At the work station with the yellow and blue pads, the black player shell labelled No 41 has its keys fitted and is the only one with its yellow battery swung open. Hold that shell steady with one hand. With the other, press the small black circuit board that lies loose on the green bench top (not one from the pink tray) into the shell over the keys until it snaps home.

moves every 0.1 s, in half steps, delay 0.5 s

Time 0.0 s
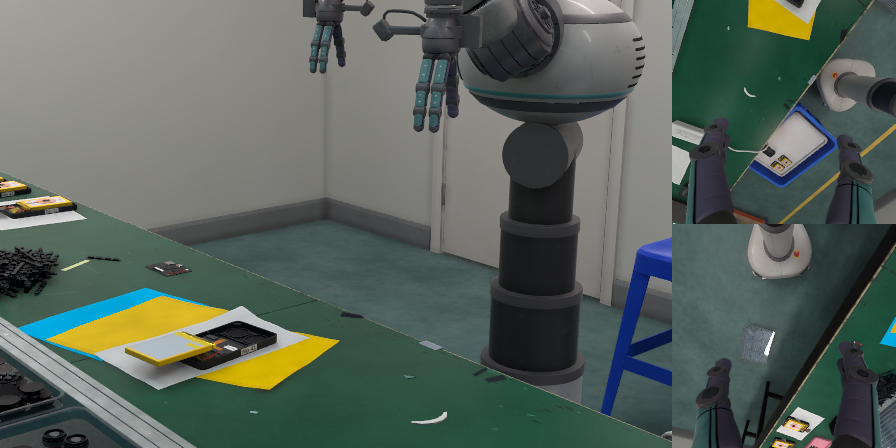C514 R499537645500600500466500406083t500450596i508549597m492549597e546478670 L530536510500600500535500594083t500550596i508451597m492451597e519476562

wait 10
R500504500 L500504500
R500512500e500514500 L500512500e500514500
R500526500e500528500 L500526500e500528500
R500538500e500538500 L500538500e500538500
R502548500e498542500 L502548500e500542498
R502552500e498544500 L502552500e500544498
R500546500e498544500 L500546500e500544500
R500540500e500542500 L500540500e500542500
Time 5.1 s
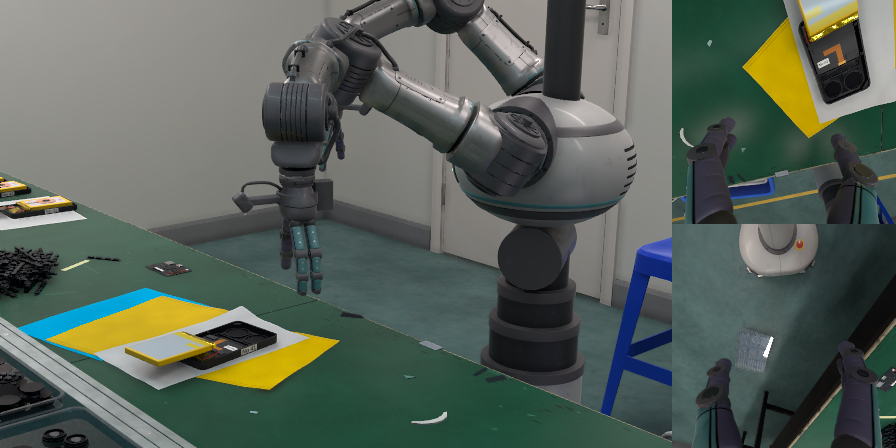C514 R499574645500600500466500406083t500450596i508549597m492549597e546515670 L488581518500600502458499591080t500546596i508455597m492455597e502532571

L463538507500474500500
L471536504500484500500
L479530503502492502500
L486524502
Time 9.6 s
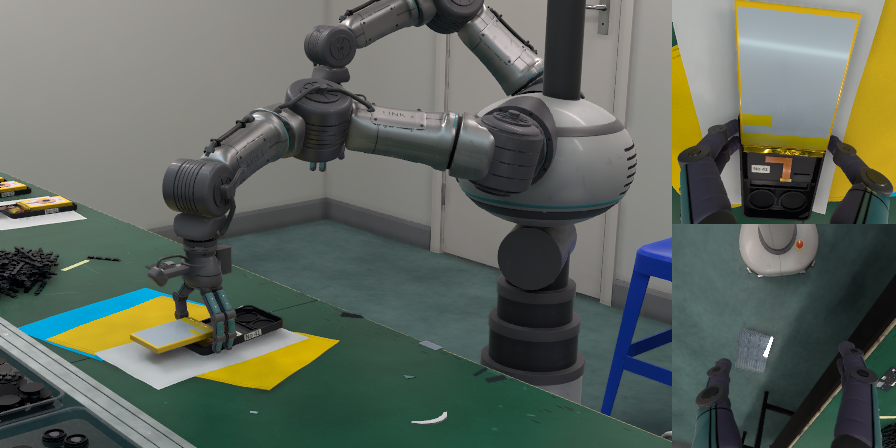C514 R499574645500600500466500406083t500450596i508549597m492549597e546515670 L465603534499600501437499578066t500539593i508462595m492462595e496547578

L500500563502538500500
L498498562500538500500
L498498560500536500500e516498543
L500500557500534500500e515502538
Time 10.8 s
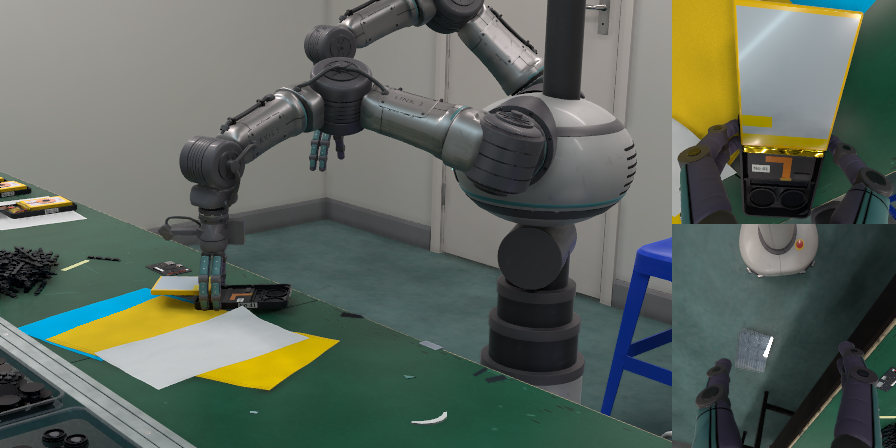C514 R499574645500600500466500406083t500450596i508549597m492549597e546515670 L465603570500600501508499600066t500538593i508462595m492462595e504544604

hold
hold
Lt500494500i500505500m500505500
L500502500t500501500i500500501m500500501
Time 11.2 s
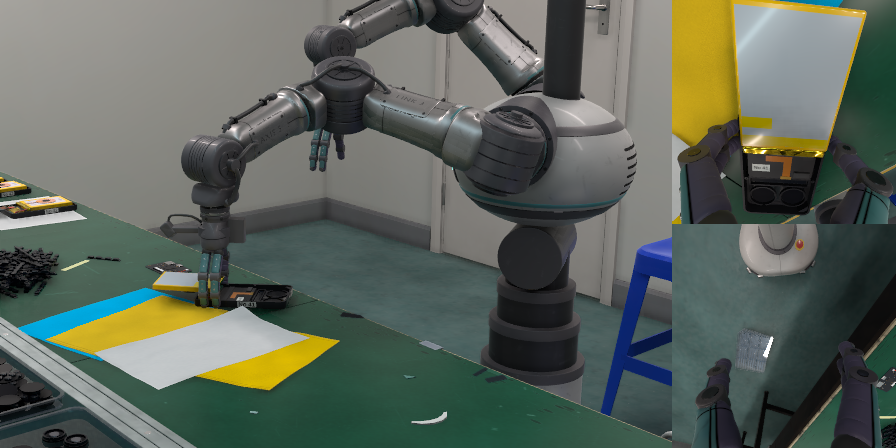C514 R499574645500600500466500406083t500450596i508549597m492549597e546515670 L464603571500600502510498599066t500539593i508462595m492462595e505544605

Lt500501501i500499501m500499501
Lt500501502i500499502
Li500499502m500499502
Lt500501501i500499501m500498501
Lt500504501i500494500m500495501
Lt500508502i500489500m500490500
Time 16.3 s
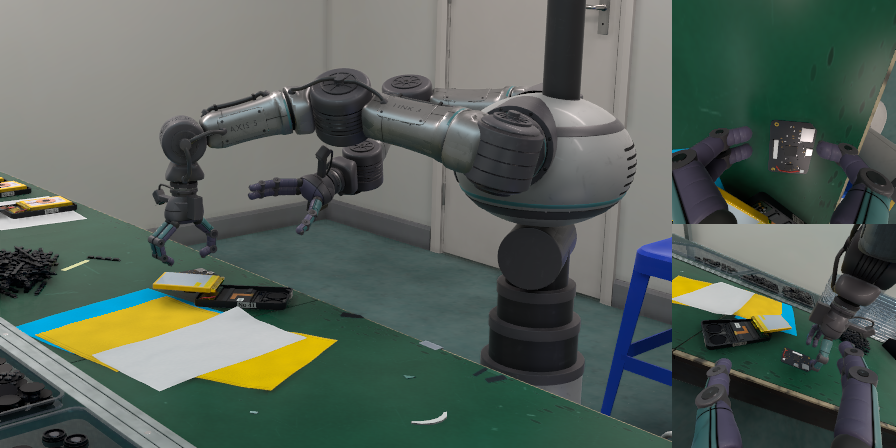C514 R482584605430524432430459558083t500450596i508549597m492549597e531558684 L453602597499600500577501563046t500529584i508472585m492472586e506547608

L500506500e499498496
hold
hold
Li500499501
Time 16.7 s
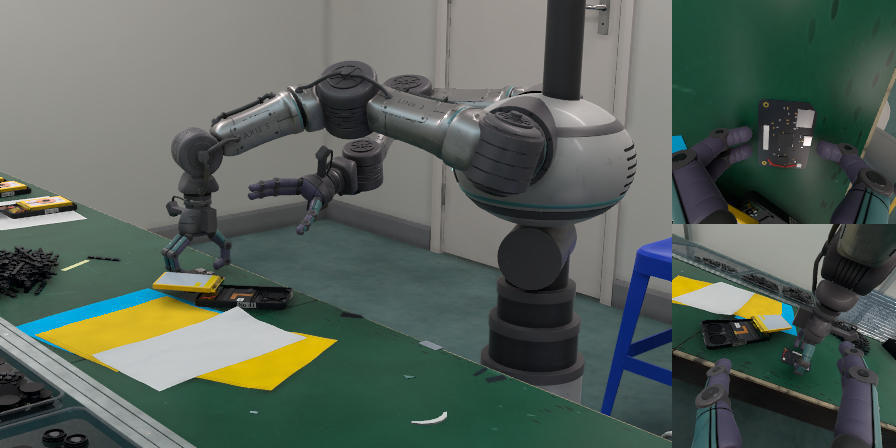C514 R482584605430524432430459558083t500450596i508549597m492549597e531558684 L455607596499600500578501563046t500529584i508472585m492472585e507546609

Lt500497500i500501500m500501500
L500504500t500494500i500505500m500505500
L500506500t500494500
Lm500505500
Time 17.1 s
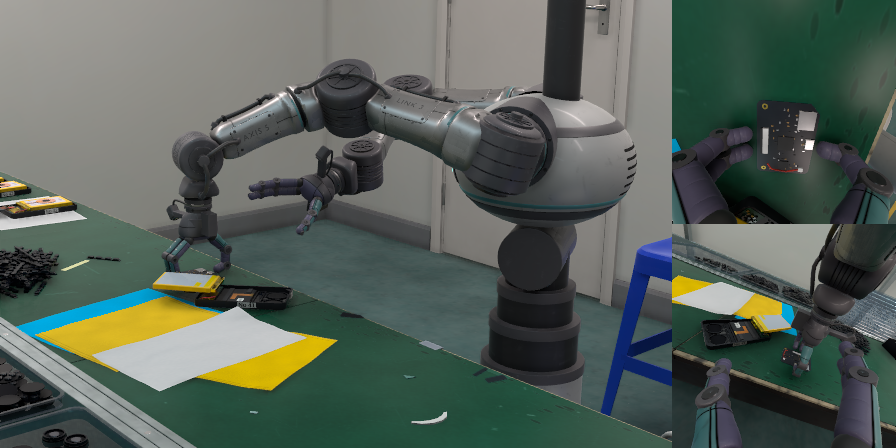C514 R482584605430524432430459558083t500450596i508549597m492549597e531558684 L455607596499600499578501563046t500529584i508472585m492472585e507546609

Li500505500m500505500
Lt500501500i500501500m500501500
Lt500499499i500503499m500503499
Lt500498499i500503499
Lt500497500i500504500m500504500
hold
Li500504500m500504500
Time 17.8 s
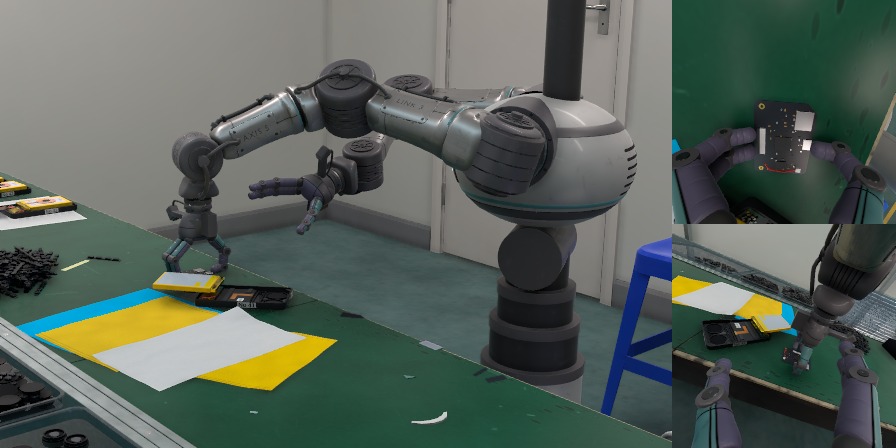C514 R482584605430524432430459558083t500450596i508549597m492549597e531558684 L455607596499600499578501563038t500525583i508476584m492476584e506546609

hold
Lt500497500
hold
Lt500495499i500505499m500505499
hold
Lt500494499i500507499m500507499
hold
L502502500
L502494500e501488496
L500482500500502500500e503480494
L503464496500512500500e505466491
R500500498 L512452487500524500500e512452489
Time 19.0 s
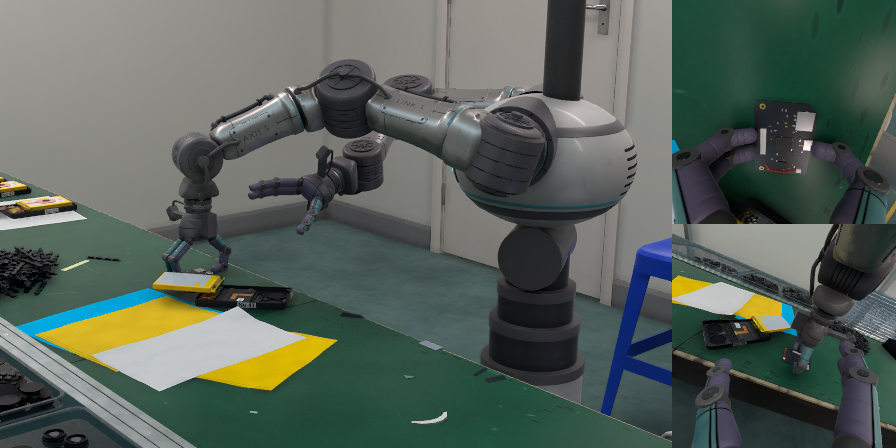C514 R482584605430524432430459558083t500450596i508549597m492549597e531558684 L455607596499600499578501563038t500525583i508476584m492476584e506546609

R493502489 L533458466498536500500e519434482
R483506477 L554472445498546500500e522422469
R467512461 L568486433500554498500e524422459
R456518450 L575496425500556498500e524432455
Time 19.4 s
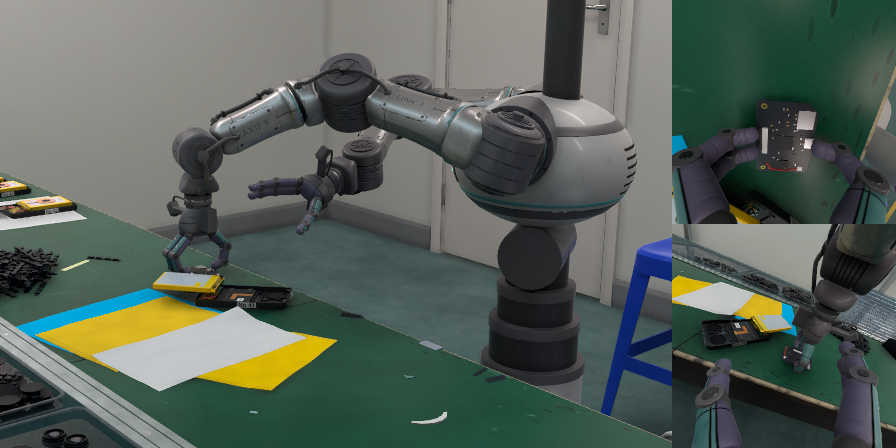C514 R482584605430524432430459558083t500450596i508549597m492549597e531558684 L455603596499600499580501560037t500525584i508477585m492477585e507542608

R453522443 L575500427498554500500e523444453
R453526443 L567502435498550500500
R462528454 L553510449498540500500
R470530468 L539520463498528500500
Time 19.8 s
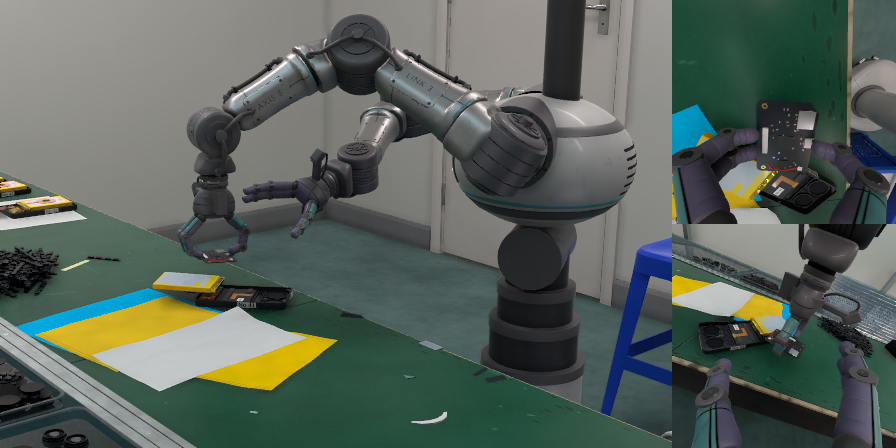C514 R478586601431524432429459558083t500450596i508549597m492549597e529560678 L465597585499600499595501532037t500525584i508477585m492477585e511526601

R480526481 L521524479500514498500
R489520490 L507522491500504498500
R494510497 L502514498
hold
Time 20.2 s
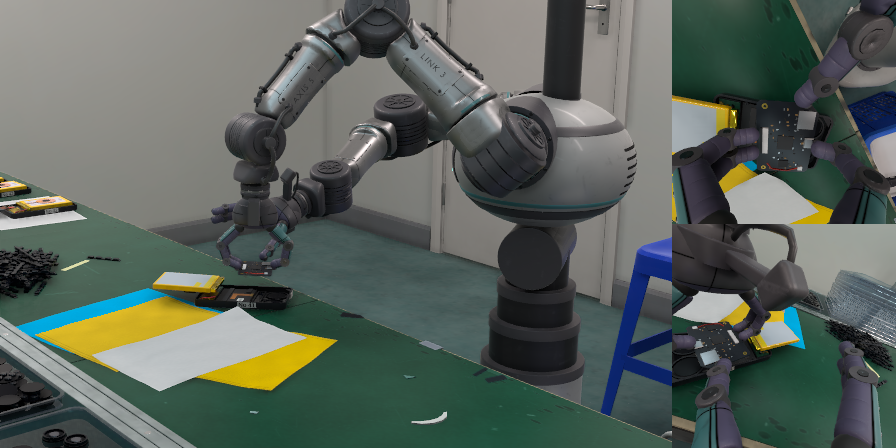C514 R468592588431524432429459558083t500450596i508549597m492549597e527565663 L480598571499600499600501494037t500525584i508477585m492477585e515516591

hold
hold
R500502500
R500508500
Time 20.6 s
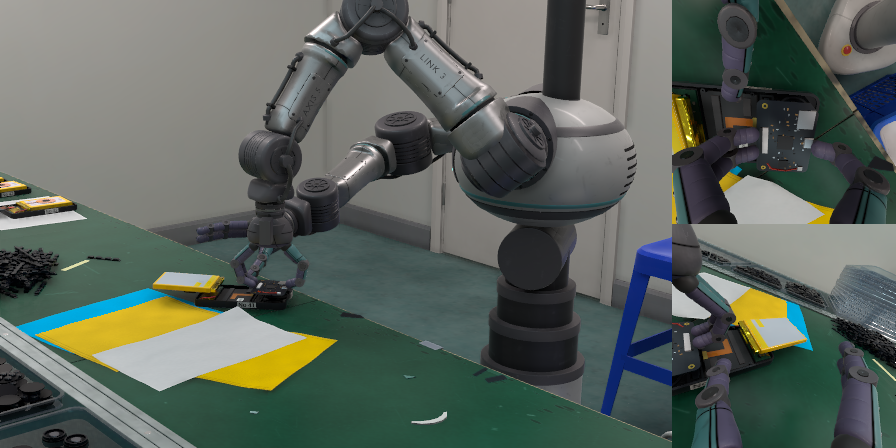C514 R466596586430524432429459558083t500450596i508549597m492549597e528570658 L482602569499600499599501490037t500525584i508477585m492477585e514517588

hold
R500500500
L500500500
hold
R502500500 Lt500493497i500505499m500504499
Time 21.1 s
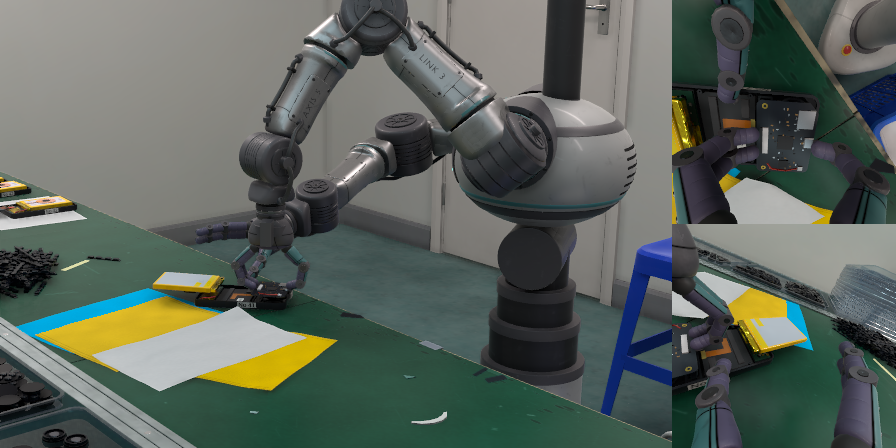C514 R466596586430524432429459558083t500450596i508549597m492549597e528571657 L482602569499600499600501490037t500525584i508477585m492477585e514517588

R502502500
hold
hold
hold
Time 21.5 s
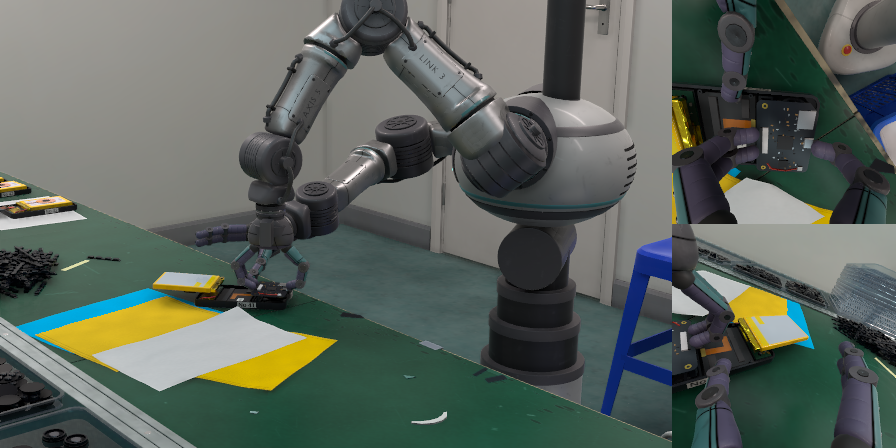C514 R465596586430524432429459558083t500450596i508549597m492549597e528571657 L482602569499600499600501490037t500525584i508477585m492477585e513517588

hold
R500500500
hold
hold
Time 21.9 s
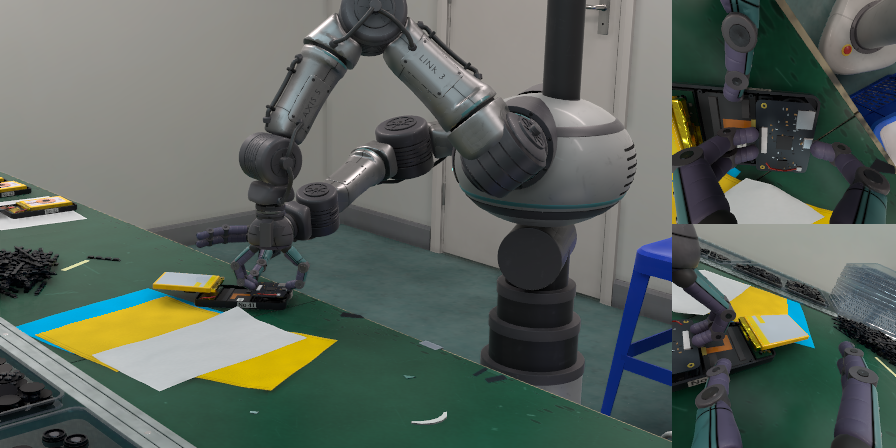C514 R466597586430524432430459558083t500450596i508549597m492549597e528571657 L482602569499600499600501490037t500525584i508477585m492476585e513517588

R500502500
hold
R500500500
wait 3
L500502500
R500502500 L498504502500500498500
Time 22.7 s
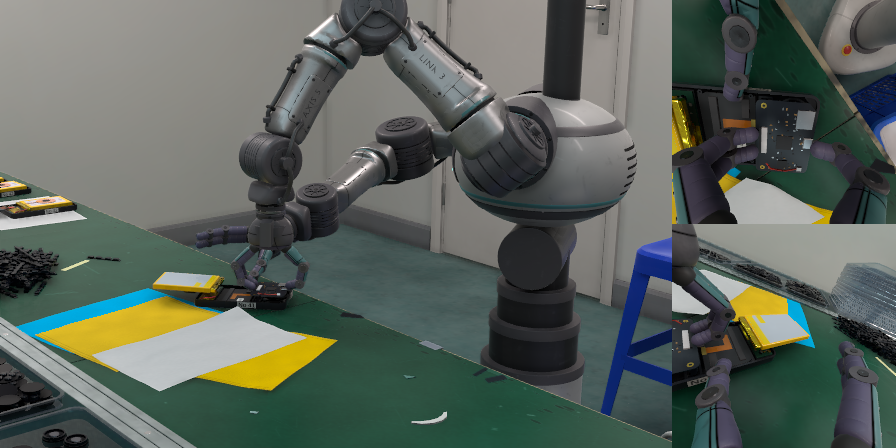C514 R466597586431524432429459558083t500450596i508549597m492549597e529571657 L482602569499600499600501490037t500525584i508476585m492476585e513517588

L498506502502500498500
L498506500502500498500
L500506500
L500506500
hold
Rt500499500
hold
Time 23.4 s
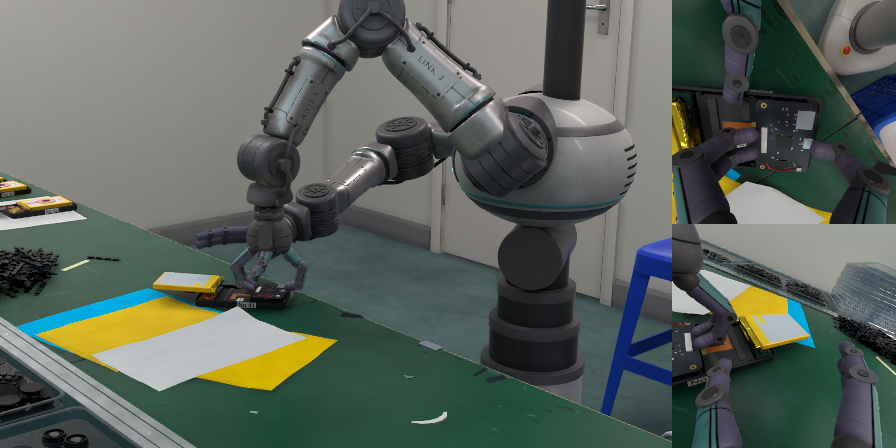C514 R466597586431524432429459558083t500450596i508549597m492549597e529572657 L482603569500600500600500490037t500525584i508476585m492476585e512518587

Rt500499499
hold
Lt500495499i500505498
Lt500498500i500502500m500501500
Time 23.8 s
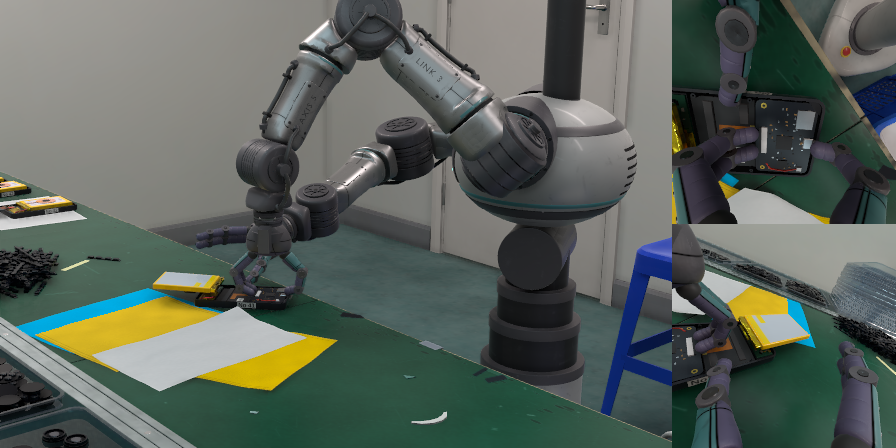C514 R466597586431524432429459558083t500450596i508549597m492549597e529572657 L482604569501600500600499490037t500525584i508476585m492476585e512518587

Lt500501500i500499500m500499500
Rt500498500
Lt500502500i500498500m500498500
Lt500502500i500498500m500498500
Lt500503500i500497500m500497500
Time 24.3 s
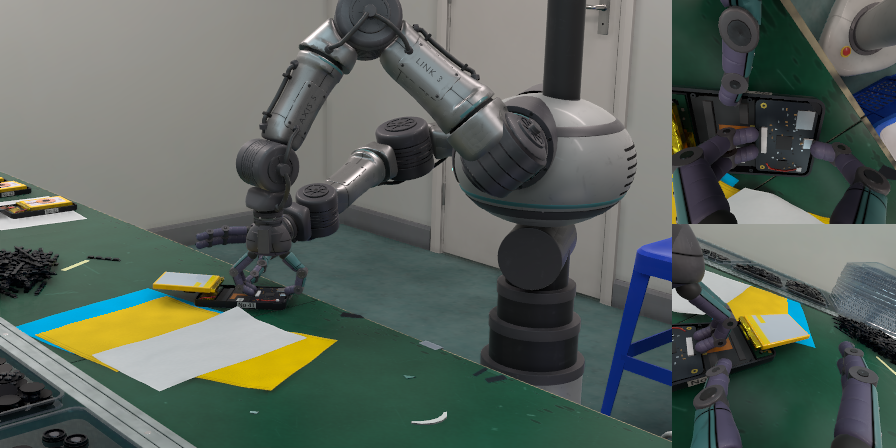C514 R466597586431524432429459558083t500450596i508549597m492549597e529572657 L482604569501600500600499490037t500525584i508477585m492476585e512518587

Lt500503500i500498500m500498500
Lt500502500
Rt500499499
hold
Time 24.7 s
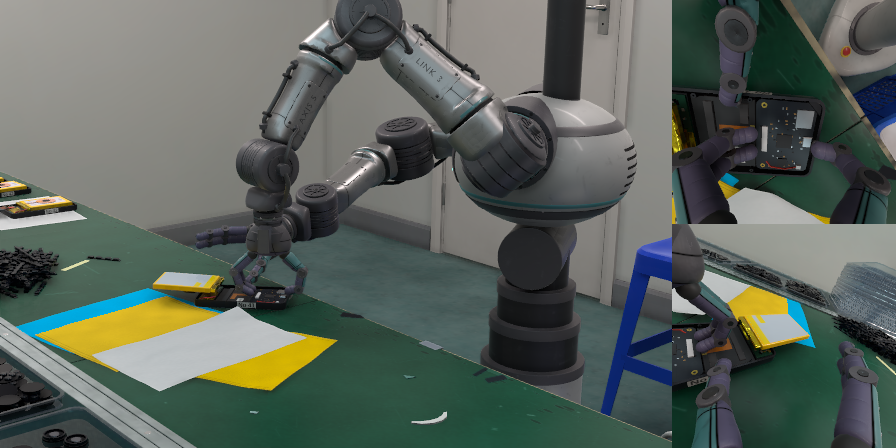C514 R466597586430524432429459558083t500450596i508549597m492549597e529572657 L482604569501600500600499490040t500526584i508475585m492475585e512518587

Rt500499498 L500496500
L500490500
Rt500498499 L500486500t500499500
L500484500
L500482500
L500484500
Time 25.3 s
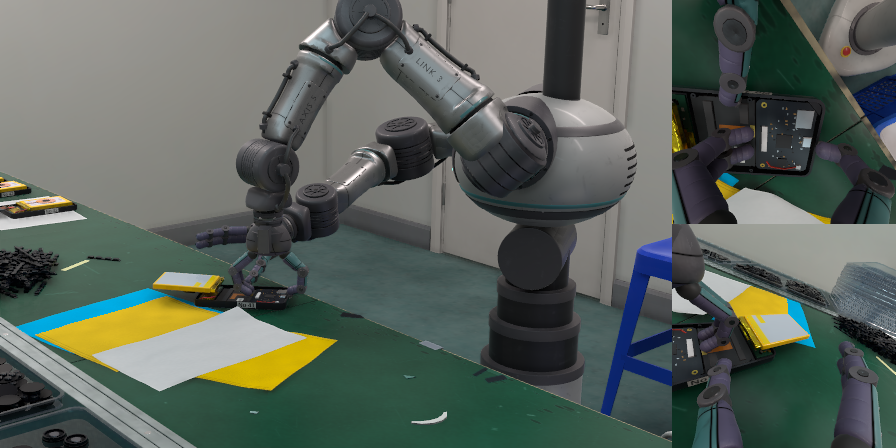C514 R466597586431524432429459558083t500450596i508549597m492549597e529572657 L482604569501600500600499490044t500529584i508473585m492473585e512518587

hold
hold
hold
hold
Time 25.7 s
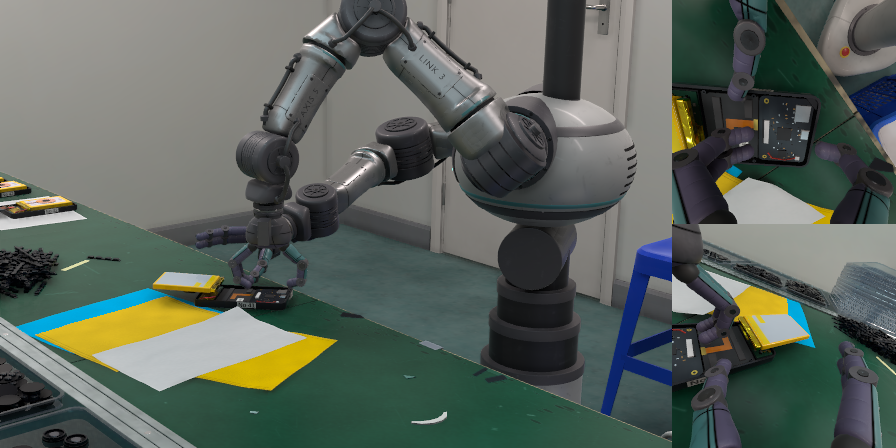C514 R465597586430524432429459558083t500450596i508549597m492549597e529572657 L482601569501600500600499490043t500528583i508473585m492473585e514517588

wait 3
R500504500 Lt500492500i500503502m500503502
Lt500493501
Lt500493501i500503502m500503502
R500504500502500500500 Lt500494501i500503502m500503502
Lt500493501i500503502m500503502
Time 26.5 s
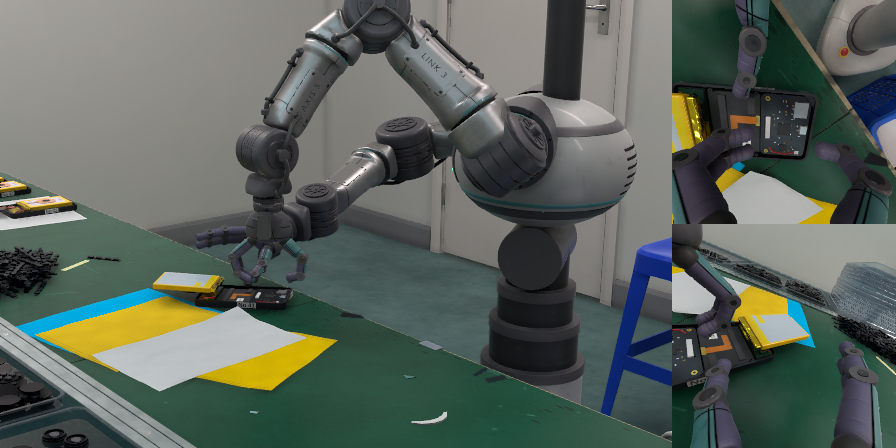C514 R465597586430524432429459558083t500450596i508549597m492549597e529572657 L482600569501600500600499490043t500528584i508473585m492473585e514516588

Lt500494501i500503502m500503502
R500502500 Lt500494501i500503502m500503502
Rt500497499 Lt500494501i500503502m500503502
Lt500495502i500503502m500503502
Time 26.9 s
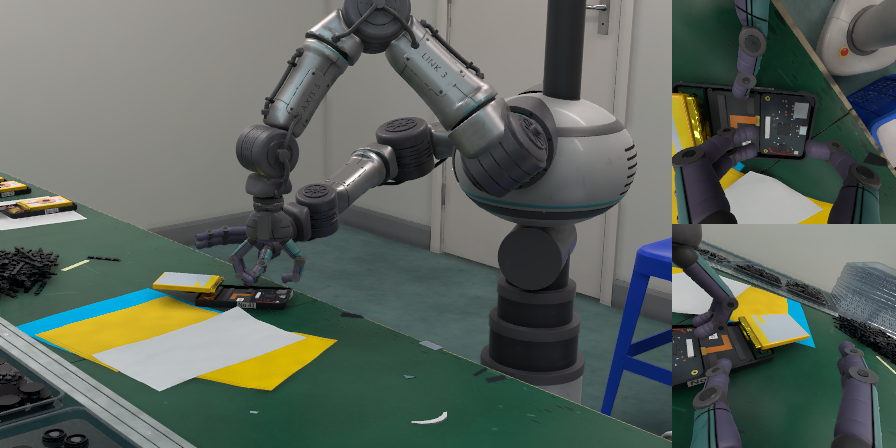C514 R466597586431524432429460558083t500450596i508549597m492549597e529572657 L482600569501600500600499490031t500519585i508477588m492476588e514516588

Lt500495501i500503501m500503501
Lt500495501i500503501m500503501
Lt500495501i500503502m500503502
Lt500496501i500503501m500503501
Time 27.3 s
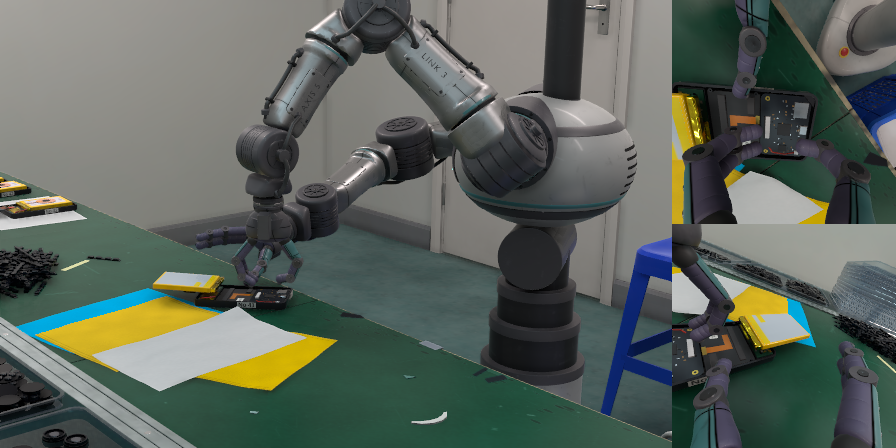C514 R466597586431524432429460558083t500450596i508549597m492549597e529571657 L482600569501600500600499490021t500512586i508480590m492480590e514516588

L500504500t500498502i500503501m500503501
L500508500t500500503i500503501m500503501
L500510500t500501504i500503501m500503501
Rt500497499 L500512500500500502500t500502504i500503501m500503501
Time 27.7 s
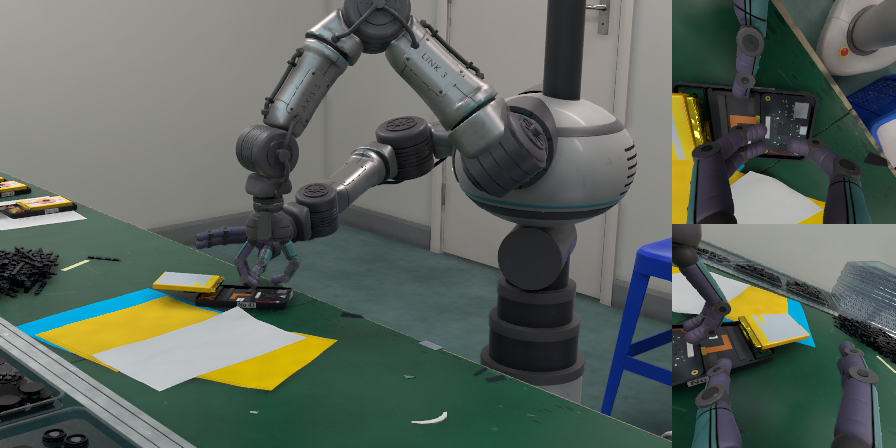C514 R466597586431524432429460558083t500450596i508549597m492549597e529571657 L482600569501600500600499490012t500506588i508483592m492483592e514516588

L500512500t500503504i500503501m500503501
L500512500t500504503i500503501m500503501
L500514500t500505503i500503501m500503501
L500514500t500506503i500503501m500503501
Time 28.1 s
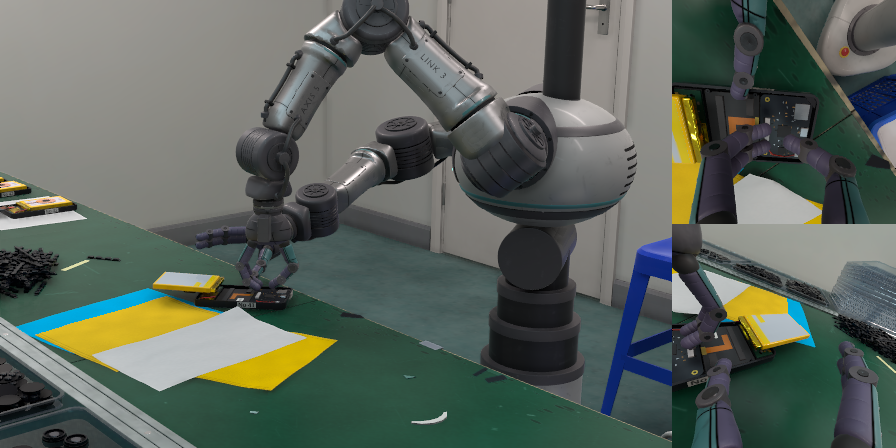C514 R466597586431524432429460558083t500450596i508549597m492549597e529571657 L482601569500600500600500490009t500506592i508486593m492486593e514517587

L500516500i500503501m500503501
Rt500496498 Li500504501m500503501
R500504500 Lm500504501
hold
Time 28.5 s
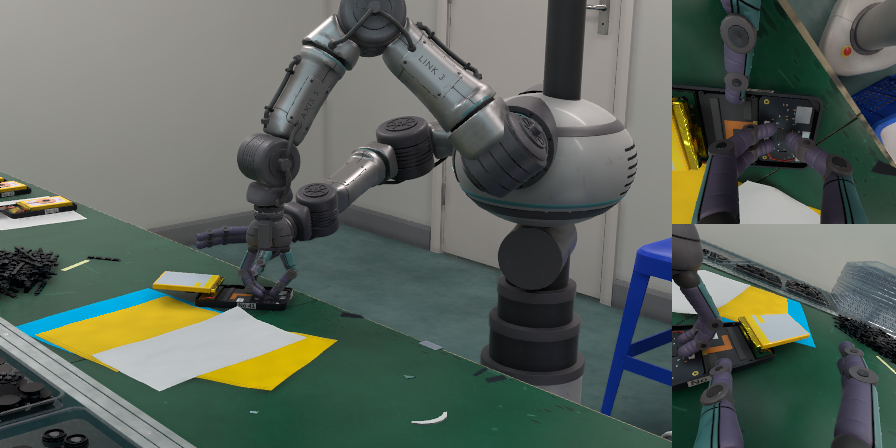C514 R466597586430524432429460558083t500450597i508549597m492549597e529571657 L482603569499600500600501490006t500507593i508489594m492489594e513517587

R498502500 L502512500t500502501m500502500
R500490500t500496497 L502494500t500500501i500501500m500501500
R504474503 L502474500502498498500t500500499i500499500m500499500
R518454517t500499499 L498456500502482498500t500499498i500499498m500499498
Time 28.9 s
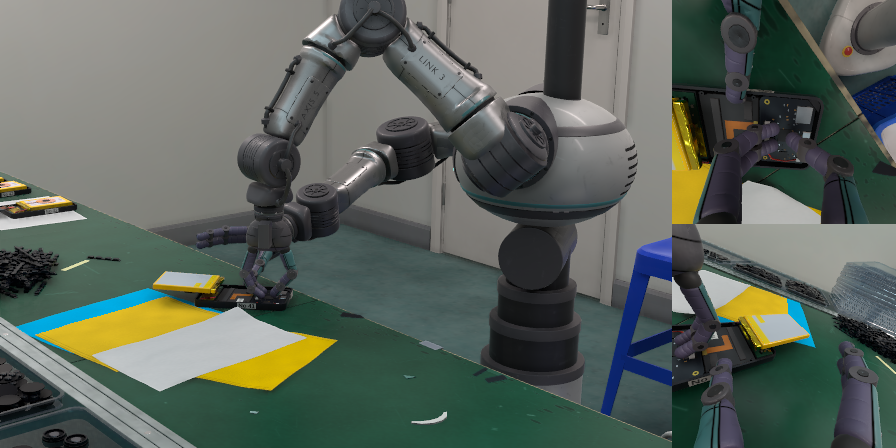C514 R466597586430524432429460558083t500451597i508549597m492549597e529572657 L481603569499600500600501490005t500508594i508492595m492492595e513517587

R536446533t500502501 L492452501502464500500t500499494i500500494m500500494e517490526
R548452547 L484468502504446501500t500501494i500499493m500500493
R553460554 L475484503504436501500t500504494i500497493m500497493
R550468547 L471494502504432501500t500507495i500493495m500493495
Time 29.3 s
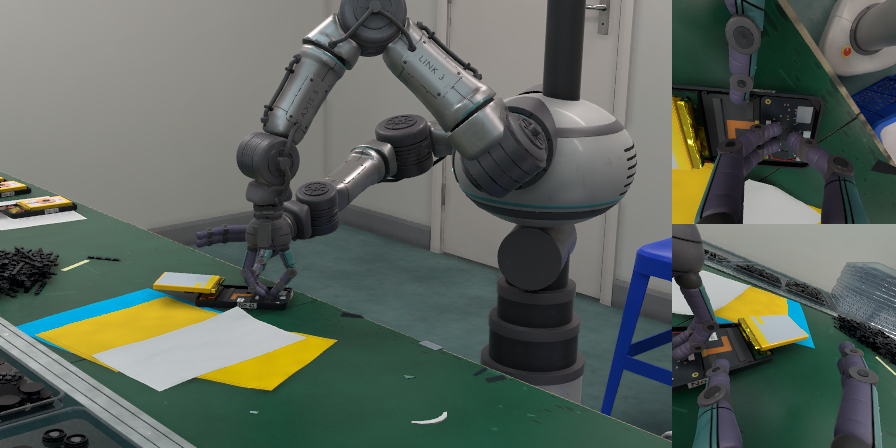C514 R466594587430524432429459558083t500447594i508549597m492549597e528569658 L481599569500600501600500492004t500508594i508492595m492492595e514516587

R543476538 L469498502504432503500t500509496i500491497m500491497
R531484526 L469500502503432505500t500510499i500489499m500489499
R520490517 L471502502503432505500t500509500
R509494509 L471502502503430505500t500505500
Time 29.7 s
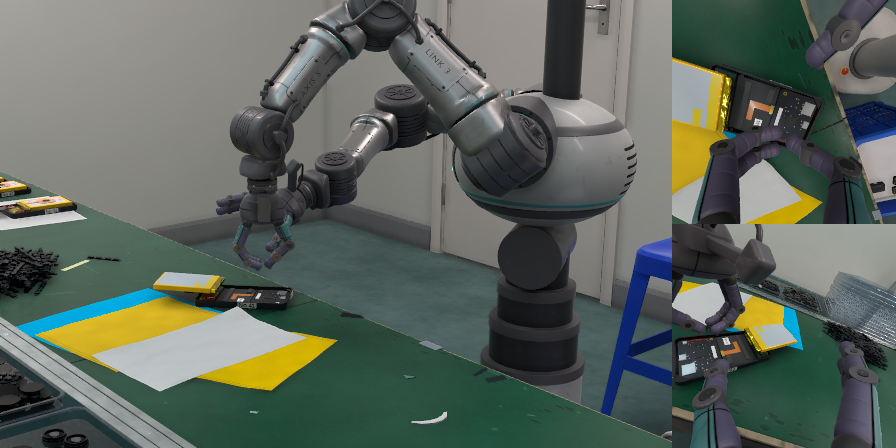C514 R475585596430524433430459558083t500449595i508549597m492549597e528558673 L478594569500600503596500526005t500508588i508492588m492492588e515516592

L471500504503432505500e487526518
L473500502503438505500
L475500503502444502500
L480500501502452502500
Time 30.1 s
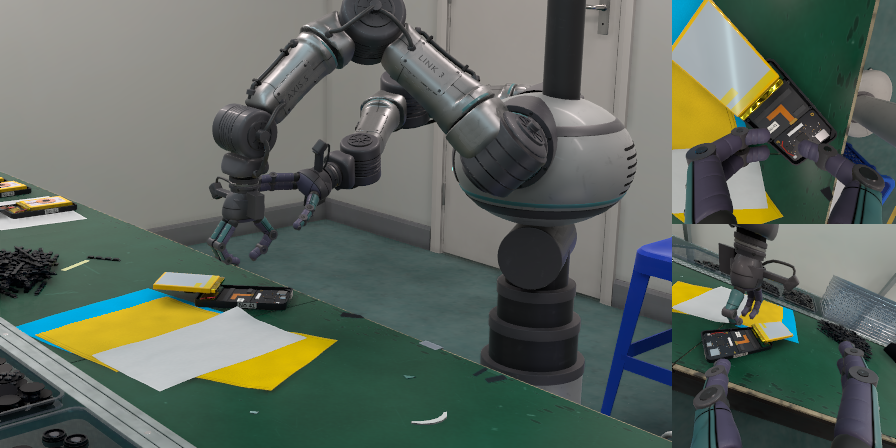C514 R482581602430524432429459558083t500449596i508549597m492549597e530554681 L472593570496600504572500570025t500519585i508482585m492482585e512520594

L484500502501462504500
L490500503500472502500
L494500501500482502500
L496500499500490500500
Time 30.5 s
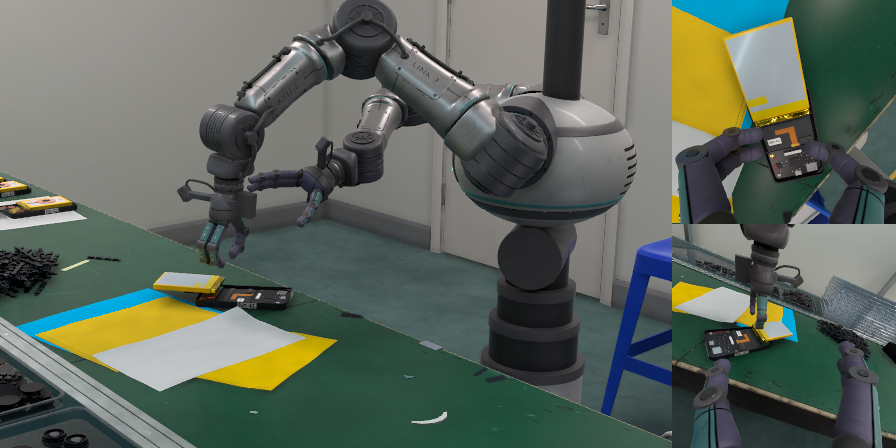C514 R482581602430524432429459558083t500450596i508549597m492549597e530554681 L466594571491600503533500595030t500521584i508480585m492480585e510525598

hold
L500500500500500500500
hold
hold
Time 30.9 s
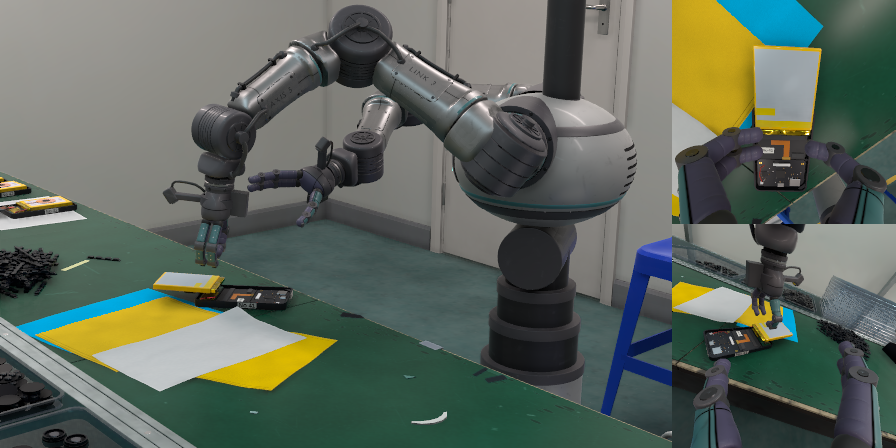C514 R482581602430524432429459558083t500450596i508549597m492549597e530554681 L463594571489599501511500599030t500521584i508480585m492480585e509527599

Lt500503504i500497504m500497504
Lt500512511i500488510m500488510
Lt500522512i500478511m500478511
Lt500522508i500476507m500476507
Lt500518502i500485503m500485503
Li500491500m500491500
hold
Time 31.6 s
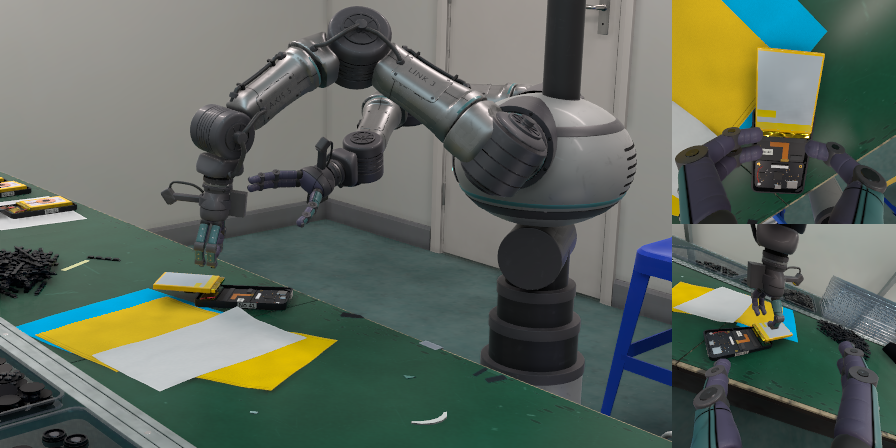C514 R482581602430524432429459558083t500450596i508549597m492549597e530554681 L463594571489599501510500600037t500524589i508476590m492476590e509528599

hold
L502508500t500499500i500502500m500502500
L502518500t500498501i500502501m500502501
L500526498498500500500t500493502i500506502m500506502
